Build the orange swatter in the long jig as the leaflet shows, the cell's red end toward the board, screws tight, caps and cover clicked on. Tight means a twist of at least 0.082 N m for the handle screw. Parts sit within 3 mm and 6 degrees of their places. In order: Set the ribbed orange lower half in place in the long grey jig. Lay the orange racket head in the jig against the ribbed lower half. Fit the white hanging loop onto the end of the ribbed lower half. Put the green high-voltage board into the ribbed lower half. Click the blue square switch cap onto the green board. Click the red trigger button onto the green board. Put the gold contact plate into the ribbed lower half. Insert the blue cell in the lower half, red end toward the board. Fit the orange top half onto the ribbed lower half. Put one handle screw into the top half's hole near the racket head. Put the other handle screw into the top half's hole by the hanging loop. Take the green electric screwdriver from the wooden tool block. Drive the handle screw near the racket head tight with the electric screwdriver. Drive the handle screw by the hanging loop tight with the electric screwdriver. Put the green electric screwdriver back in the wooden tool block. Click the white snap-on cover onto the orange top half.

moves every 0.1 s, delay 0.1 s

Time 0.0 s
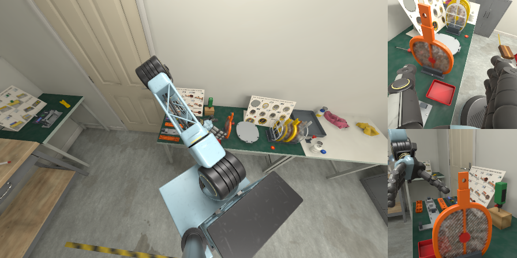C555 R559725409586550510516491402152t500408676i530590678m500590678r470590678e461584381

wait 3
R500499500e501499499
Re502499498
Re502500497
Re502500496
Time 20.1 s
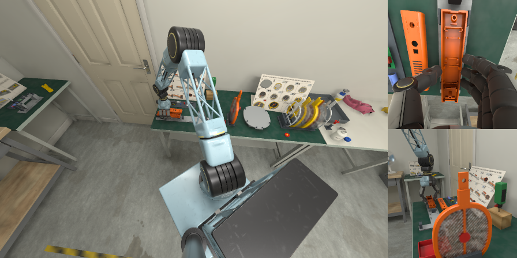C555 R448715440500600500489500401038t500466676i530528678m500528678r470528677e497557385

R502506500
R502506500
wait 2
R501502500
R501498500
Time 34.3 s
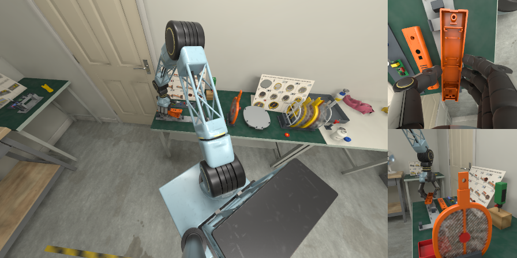C555 R449708440500600500457500410038t500466676i530528677m500528678r470528678e496551380

R504500500500536500500
R503501500500536500500
R504501500500536500500
R504501499500536500500
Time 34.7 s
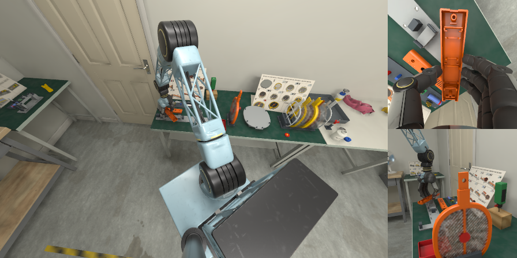C555 R450708440499600500417500443038t500466676i530528677m500528678r470528678e490550376

R504500500500536500500
R504500500500536500500
R503500500500535500500
R504501500500535500500e482501491
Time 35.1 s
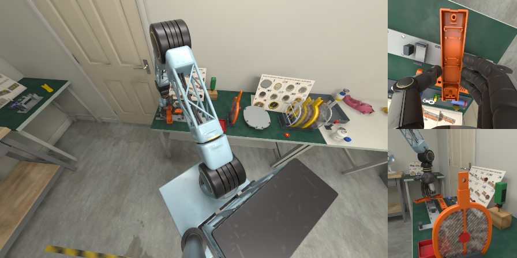C555 R452708439499600500400499492038t500466676i530528677m500528678r470528678e484550373

R504501500500536500500
R503501500500536500500
R504500500500536500500
R504501500499536500500
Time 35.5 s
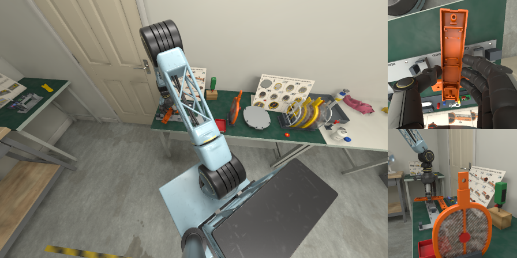C555 R453709440499600501410499543038t500466676i530528677m500528678r470528678e478550370

R504501499499536500500
R504501500500536500500
R504500500500536500500
R503500500500536500500
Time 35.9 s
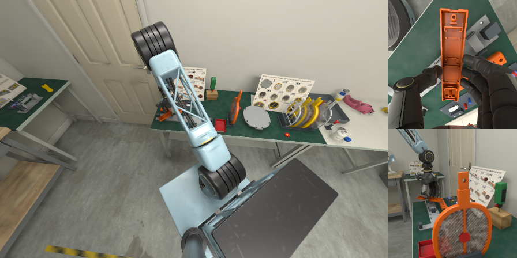C555 R455709439499600500443499582038t500466676i530528677m500528678r470528678e472551367

R503500500500536500500e484504491
R503501500500534500500
R503501499500528501500
R503501500500521501500
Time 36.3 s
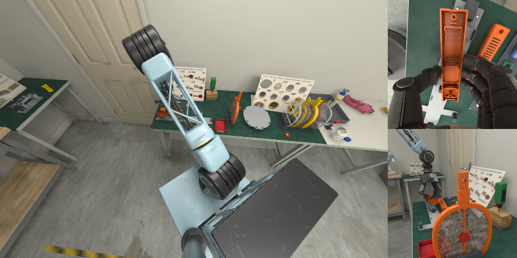C555 R456709440499600500491499600038t500466676i530528677m500528678r470528678e466553364

R501500500500512500500
R500499500
hold
hold
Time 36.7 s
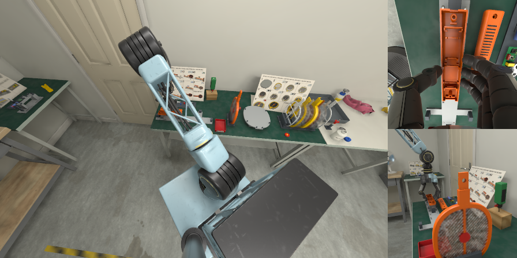C555 R457709439499600500512500599038t500466676i530528677m500528678r470528678e464554363

hold
R501507500500501500500
R502513500500501501500
R502511500
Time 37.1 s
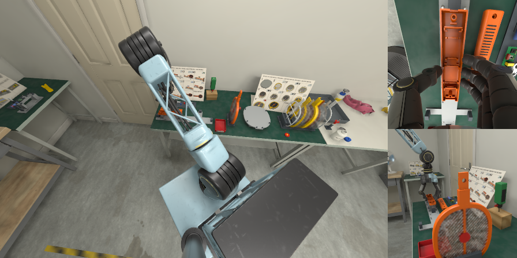C555 R457710440499600501512500599038t500466676i530528677m500528678r470528678e464554363

hold
hold
R499500499
hold
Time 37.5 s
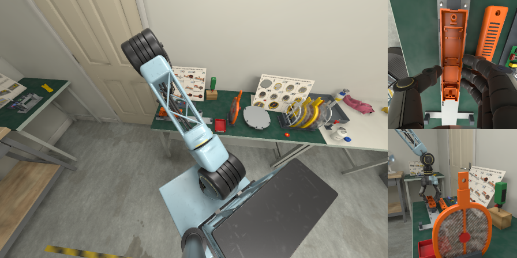C555 R457713440498600501512500599038t500466676i530528677m500528678r470528678e464555365

hold
hold
R500500500
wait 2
R499501500500500498500
R499502500500500497500
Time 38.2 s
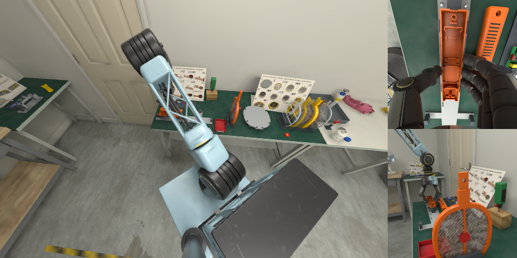C555 R457713439498600501512500599038t500466676i530528677m500528678r470528678e464555365

R499503500
R501503500i500488497m500488496e494505499
R500502500e495504499
R497502500e496503499
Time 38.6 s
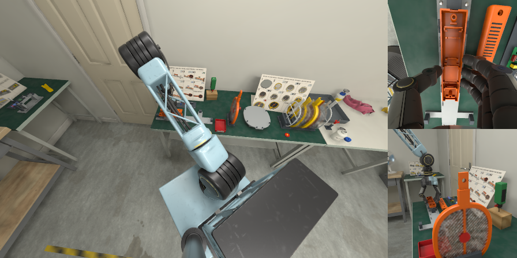C555 R457714440501600500512499599038t500466676i530528677m500528678r470528678e461557364

R497501500e499502501
R499501500
R499502500500500501500
R500504500500500502500
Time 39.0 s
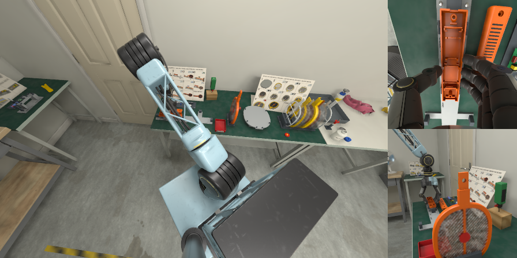C555 R456715440501600500512499599038t500466676i530528677m500528677r470528678e460558364

R500505500
R501504500500500501500
hold
hold
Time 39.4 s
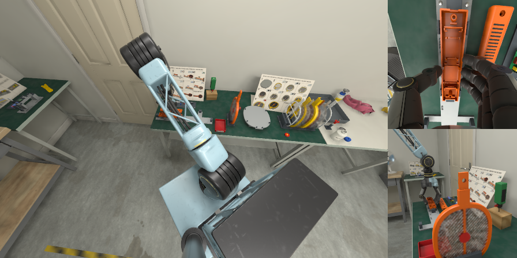C555 R456716440499600500512500599038t500466675i530528677m500528677r470528678e462558365

R500502500t500515496i500491497m500491497r500493498
Rt500505499i500497499m500497499r500498499
R500501500t500499500i500501500m500501500r500501500
hold
Rt500499500i500501500m500501500r500501500
Ri500501500m500501500r500501500
Rt500497500i500503500m500503500r500503500
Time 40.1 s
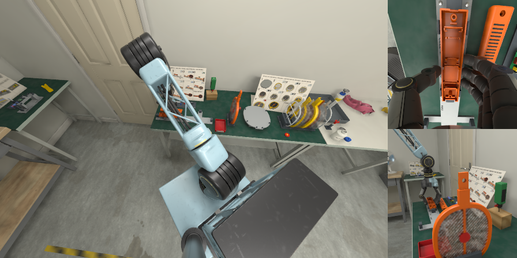C555 R456717440499600500512500599043t500464676i530530677m500530677r470530678e462558366

Rt500496500i500504500m500504500r500504500
Rt500496500
Rt500498500i500504500m500504500r500504500
Rt500501500
Rt500501500
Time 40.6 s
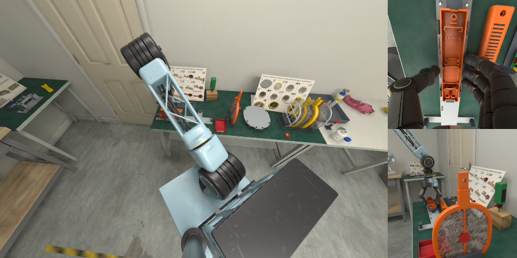C555 R456717440499600500512500599050t500461676i530534678m500534677r470534678e462558366

R500498500i500501500
R500488500
R500477499
R500472500
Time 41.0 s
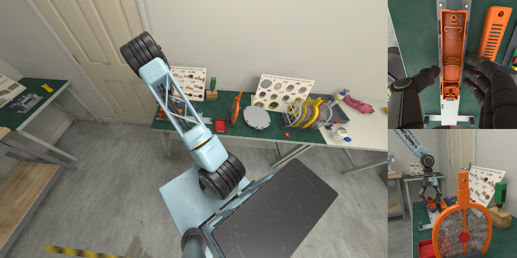C555 R456714439499600500512500599051t500461676i530536678m500536678r470536678e462557365

R501476500
R500486501
hold
hold
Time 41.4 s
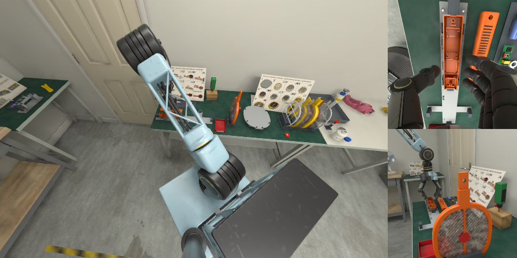C555 R456706440499600501512500599051t500461676i530536678m500536678r470536678e464552361

R500500500
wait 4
R500499500
hold
hold
hold
Rt500497501i500503501m500503501r500505502
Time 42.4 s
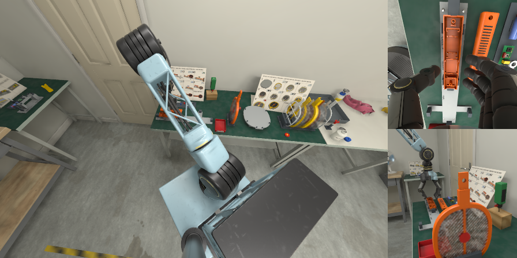C555 R456706440499600500512500599051t500461676i530536678m500536678r470536678e464551361

Rt500484505i500516504m500516504r500523503
Rt500465505i500535504m500535504r500555498
Rt500454500i500540501m500540501r500570485
Rt500464497i500536496m500536496r500560477
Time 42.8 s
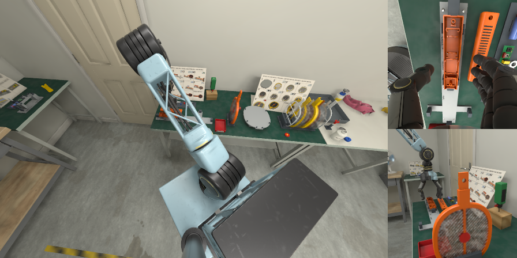C555 R456706440499600500512500599099t500439681i530561683m500561682r470576681e464551361

Rt500480496i500522496m500522496r500527486
Rt500487495r500514490
Rt500493497i500504499r500508494
hold
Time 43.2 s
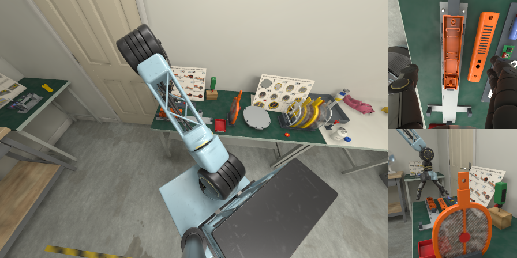C555 R456706440499600500512500599152t500410677i530590678m500590678r470621660e464551361

R508495499500500503500t500502500i500497500m500497500
R522488499501500508500t500506500i500493500m500493500
R535481499501500511500t500509500i500491500m500491500e547472508
R539478499501500513500t500510499i500490499m500490499e552472507
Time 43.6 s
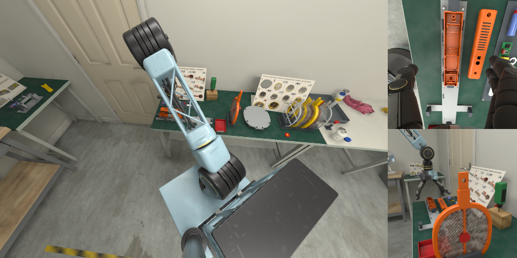C555 R462703439492600502512499599149t500413676i530584679m500585679r470623658e470548362

R536478498501500513500t500510499i500490499m500490499
R537479498501500513500t500508500i500490500m500490500
R538478498501500513500t500507500i500490500m500490500
R537478498501500513500t500506500i500490500m500490500
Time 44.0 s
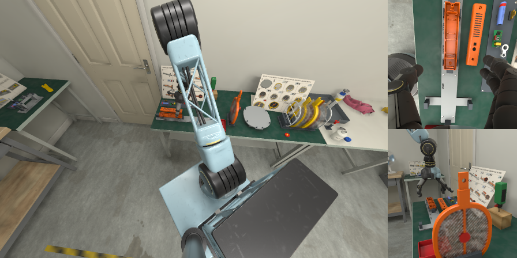C555 R476694439475597504512499599124t500424676i530571678m500571678r470623658e491537364

R536477498500500513500t500507500i500489500m500489500
R537477499500500513500t500508500i500489500m500489500
R539475499501500514500t500508500i500489500m500489500
R541474498501500515500t500509500i500489500m500489500
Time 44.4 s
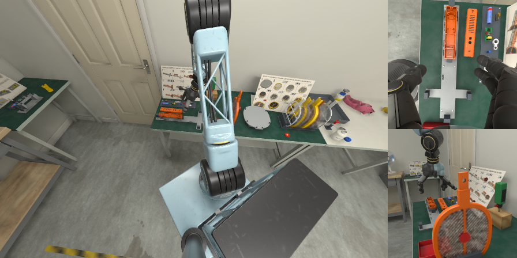C555 R491684438458591505512500599103t500432676i530558678m500558678r470623658e513530364

R543473498501500516500t500509500i500489500m500489500
R544473499501500516500t500510500i500489500m500489500
R544473498501500517500t500510500i500489500m500488500e538500498
R544472498501500517500t500510500i500489500m500488500e536502500
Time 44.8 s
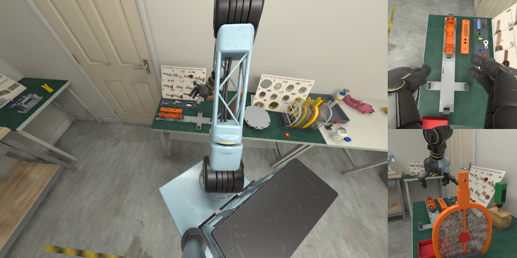C555 R508673437440580508512500599079t500442676i530544678m500544678r470623658e532527362

R543472499501500516500t500509500i500495500m500495500
R544472499501499516500t500510500i500495500m500495500
R544473498501499517500t500511500i500496500
R543474498501500517500t500512500m500497500
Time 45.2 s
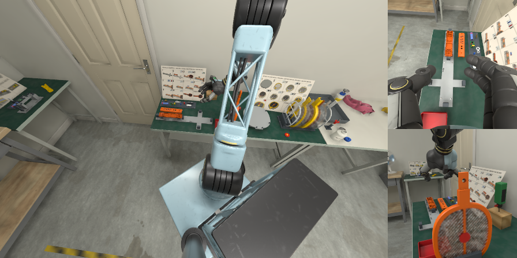C555 R525660436424564509511499599059t500453676i530536678m500536678r470623658e546528361

R543474498501500517500t500502499i500497499m500497499
R543473498501499516500t500508498i500492498m500492498r500499501
R543474498501499516500t500503500i500500501m500500501r500502498
R543474498501500517500t500504499i500499500m500499500r500501498
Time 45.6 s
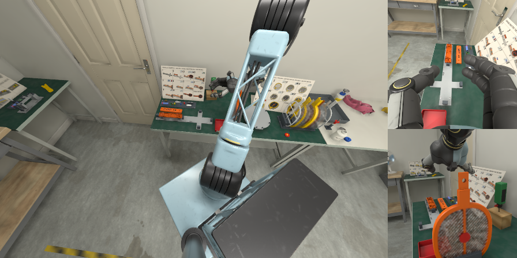C555 R542649435412546510511499599045t500462675i530530677m500530677r470623659e561531362

R543474498501500517500t500502501i500503501m500503501r500502498
R544476498501499517500i500502500m500502500r500504496
R545480498501499517500r500503497
R547485498501500518500r500505496
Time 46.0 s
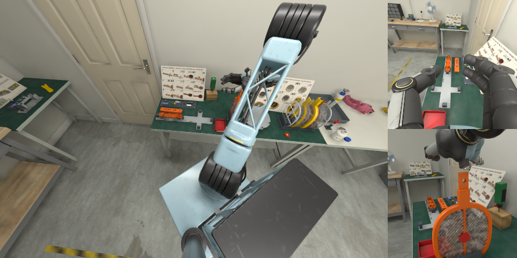C555 R560638435404525511511500599045t500464676i530533678m500532678r470622660e575538362

R549494498501500519500r500503497
R549504497501499518500r500503497
R544516498501499516500
R539523498501500514500e543548506
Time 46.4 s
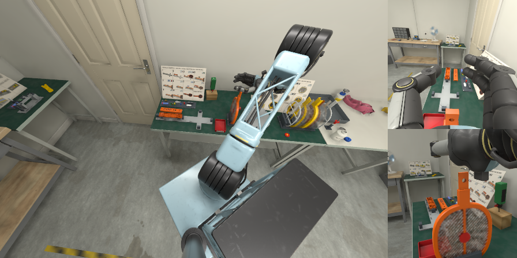C555 R580635433401502511511500599045t500464676i530533678m500533678r470624657e591551365

R534532497501500512500e548551498
R532538497501500511500e551554491
R528543497500500509500e551557487
R524545498500501507500e550558481
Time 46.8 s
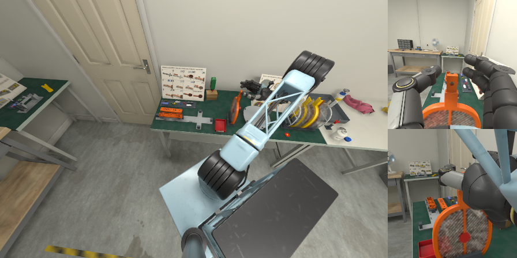C555 R594648432402485510510500599045t500464676i530533678m500533678r470625657e610571365

R522545498500501506500e547560477
R522544498501501505500e540561478
R519539498501501504500e529555484
R514532499500501503500e520545487
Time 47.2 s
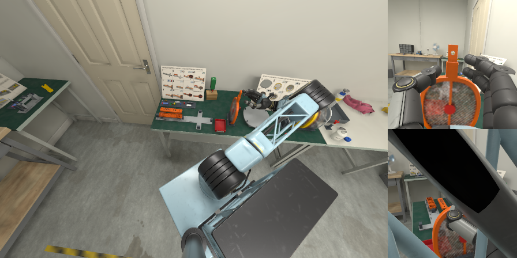C555 R603667432403477510510500599045t500464676i530533678m500533678r470625657e629596357

R508520499500501502500t500497500i500504500m500504500e512529491
Rt500496500e506512495
R500501500
hold
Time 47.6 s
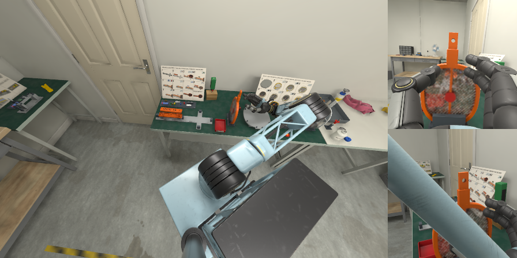C555 R606674431404474510511500599051t500462676i530536678m500536678r470625657e635609353

hold
hold
hold
R487496500t500503500i500498500m500498500
R475492502t500503499
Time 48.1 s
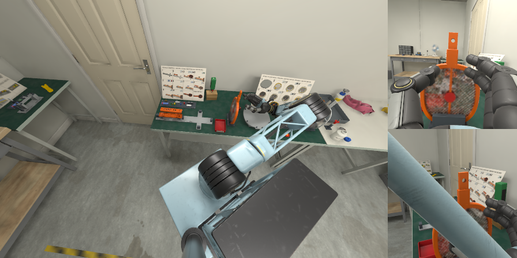C555 R607674431404474511511500599053t500461676i530537678m500537678r470625657e635609353

R470490502t500510498i500493499m500493499r500496504
R474493502t500502500i500498500m500498500r500501500
R479495502t500506499i500496499m500496499r500498502
R481495502t500500501i500499501m500500501r500501499
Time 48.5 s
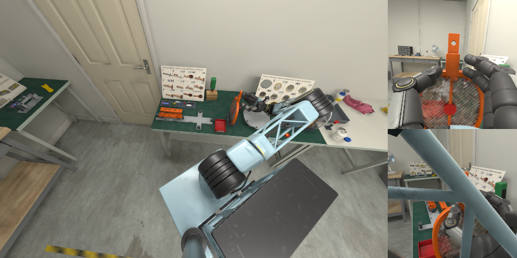C555 R596671432404474511511500599042t500467675i530532678m500532678r470624658e633603353

R488496501t500504501i500496501m500496501
Rt500504501i500496501
Rt500505500i500494500m500495500
R500500499500499501500t500506500i500494500m500494500
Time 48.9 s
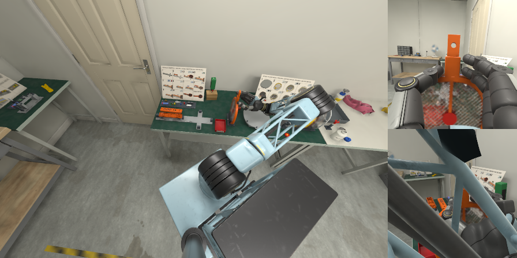C555 R591669433404474511511500599037t500470676i530529679m500530678r470623659e632600354

Rt500506500i500494500m500494500
R499500500500500500500t500501500i500498500m500499500
Rt500512496i500490497m500491497r500500499
Rt500523490i500481493m500482493r500497503
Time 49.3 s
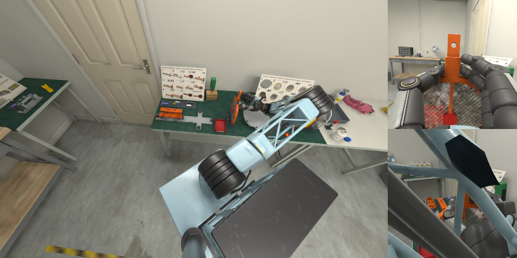C555 R591669433404474510510500599031t500472677i530526679m500526679r470623659e632601354

Rt500532485i500475489m500475490r500493505
Rr500493506
R500500500500500500500i500475490r500492506
Rm500475491r500492505
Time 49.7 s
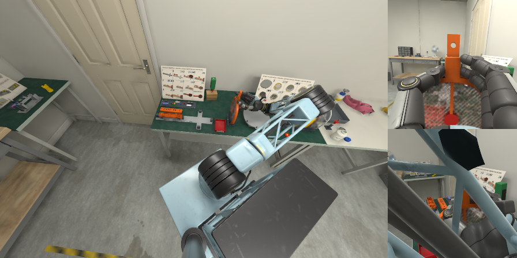C555 R591669433404474510511500599027t500474675i530524678m500525678r470615665e632600354

Rr500493505
Rr500493504
Rr500494504
Rr500497502
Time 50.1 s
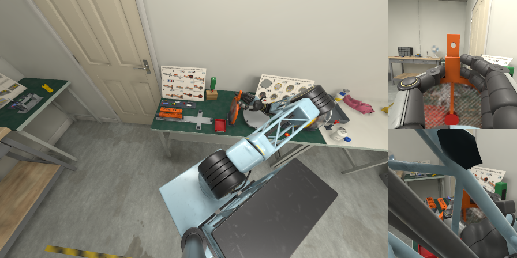C555 R591669433404474511511501599027t500474675i530524678m500525678r470607671e632600354

Rr500497501
Rr500499500
hold
Rr500496502
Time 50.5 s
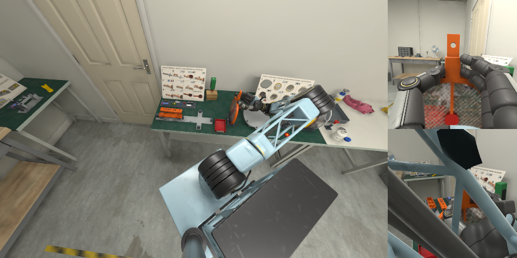C555 R591669433404474511511501599027t500474675i530524678m500525678r470602673e632600354

hold
hold
R500484500
R500467500r500498501
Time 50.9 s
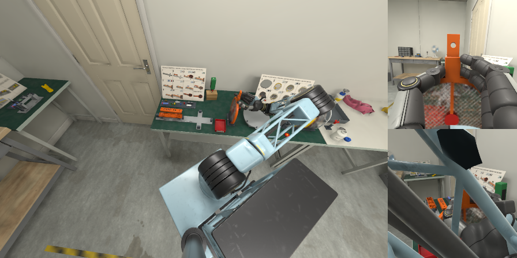C555 R591669433404474511511501599027t500475675i530524678m500525678r470598675e632600354

R500453500501500498500
R499452499500500496500
R494453500499500491500e489451485
R488456499499500487500
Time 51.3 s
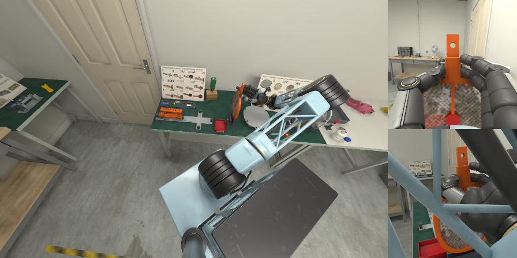C555 R591651433403478511511501599027t500475675i530524678m500526678r470597676e630587350

R475475500498500483500
R461502501498499480500
R453521502497499479500
R451525501498500479500
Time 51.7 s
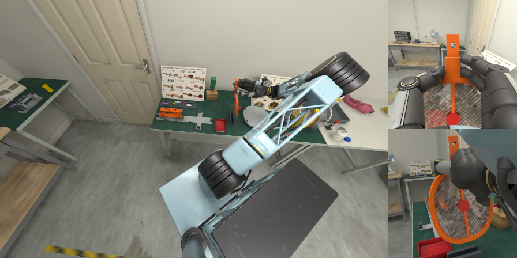C555 R581644433401499511511501599027t500475675i530524678m500526678r470597676e621565347

R451525499498500479500
R451525500498500478500t500529487m500474490r500499500
R451525502497500477500
R451524501497500477500
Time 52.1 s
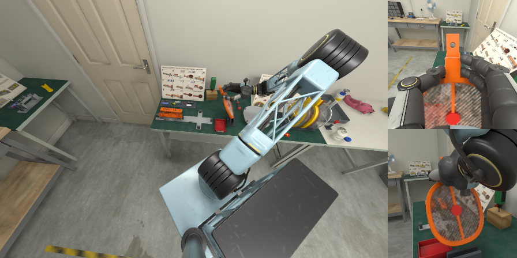C555 R558657434405531510511501599027t500475675i530524678m500526678r470596676e607552351

R450524500498500478500
R450525500498500478500
R450525501498500478500
R449525501498500478500
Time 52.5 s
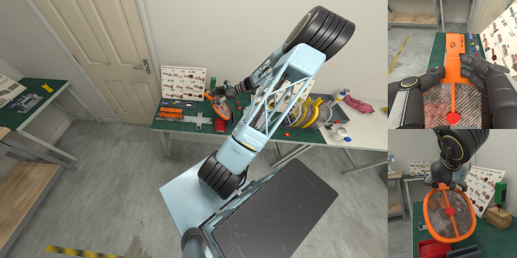C555 R538668434419558508511502599027t500475675i530524678m500526678r470596676e589540355

R451523501498501478500
R455522501498501480500
R457521501498500481500e457490511
R457522500498500481500e462495511
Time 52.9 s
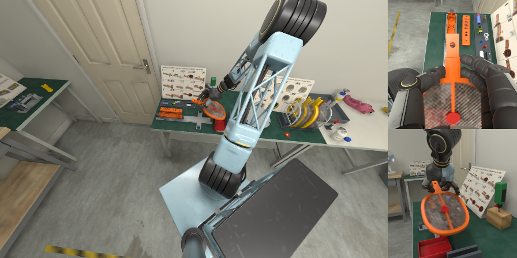C555 R519679435438578506512502599027t500475675i530524678m500526678r470596676e570533360

R457521501498500481500e460497512
R459519500499500482500e457499513
R463517501499500484500e454500513
R467517501499500486500e452502513
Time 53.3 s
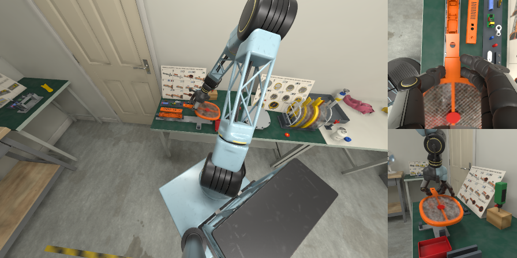C555 R503688435459591504513502599027t500475675i530524678m500526678r470596676e554533365

R468520500499500486500e450506514
R468524500499500486500e449510516
R473528500499501487500e454514517
R484532500e470518519
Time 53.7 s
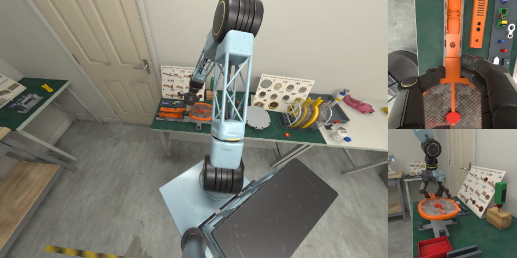C555 R490697435476597502513501599027t500475675i530524678m500526678r470596676e536535372

R495528500
R502516500500500499500i500476491m500473489r500499500
hold
hold
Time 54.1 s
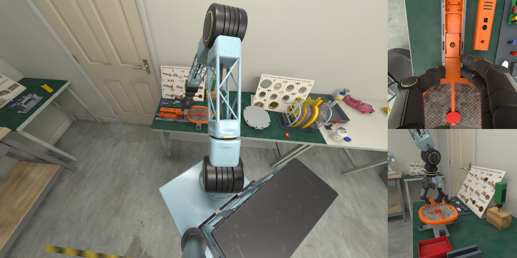C555 R487707435480598502514501599027t500475675i530524678m500526678r470595676e529542378

hold
R501500500500500499500
hold
hold
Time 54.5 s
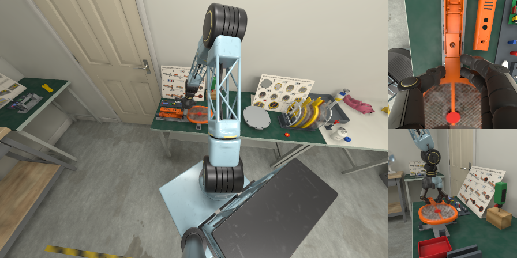C555 R488707435480598502514501599027t500475675i530524678m500526678r470594676e529542378

R501504500500501500500
R501509499500502500500
R501512499500503500500
R501511500
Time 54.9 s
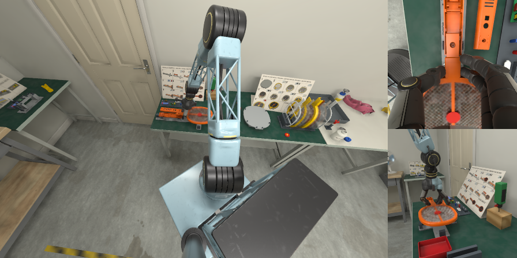C555 R488709435480598502515501599027t500475675i530524678m500526678r470594676e529543379

hold
R501502500
hold
hold
